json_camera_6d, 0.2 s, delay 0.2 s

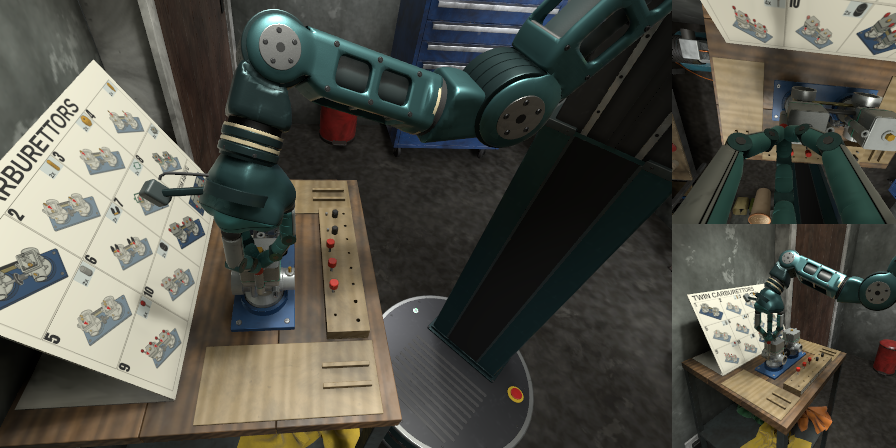R -102 45 467, -8 69 72, 34 -66 67, 0, tips 0 -7 152, 7 4 151, -5 3 151. Base. Camera 520, 8 -69 -72
{"arm": {"position": [-0.102, 0.045, 0.467], "rotation": [-0.938, -0.295, 0.181, 0.338, -0.662, 0.670], "gripper": 0.000, "thumb": [0.000, -0.007, 0.152], "index": [0.007, 0.004, 0.151], "middle": [-0.005, 0.003, 0.151]}, "base": [0.000, 0.000, 0.000]}

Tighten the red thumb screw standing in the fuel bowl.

{"arm": {"position": [-0.101, 0.045, 0.467], "rotation": [-0.452, -0.667, 0.592, 0.888, -0.277, 0.366], "gripper": 0.007, "thumb": [0.000, 0.009, 0.145], "index": [-0.009, -0.005, 0.142], "middle": [0.012, -0.007, 0.142]}, "base": [0.000, 0.000, 0.000]}
